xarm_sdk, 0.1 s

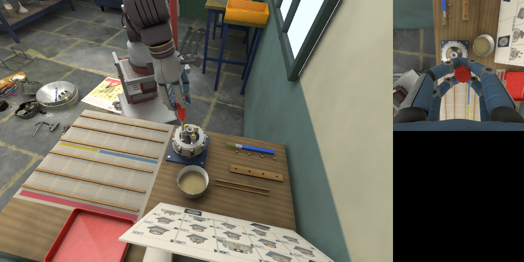R 840 -23 256, 16 21 -97, 83 -56 2, 0, tips 20 -3 144, 18 7 146, -18 13 148, -18 -1 143. Camera 1223 -175 626, -56 31 -77, 43 90 5
arm.set_servo_cartesian([840.4, -23.1, 255.9, 179.0, -15.2, 56.0])
arm.set_gripper_position(0)
arm.move_thumb(19.5, -2.6, 144.2)
arm.move_index(18.4, 6.7, 146.4)
arm.move_middle(-18.4, 13.2, 148.0)
arm.move_ring(-18.4, -0.9, 142.6)

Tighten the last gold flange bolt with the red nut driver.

arm.set_servo_cartesian([843.9, -19.4, 259.2, 179.8, -19.5, 53.3])
arm.set_gripper_position(72)
arm.move_thumb(18.5, -16.4, 146.2)
arm.move_index(18.4, 16.1, 146.3)
arm.move_middle(-18.4, 16.1, 146.0)
arm.move_ring(-18.4, -16.4, 146.6)
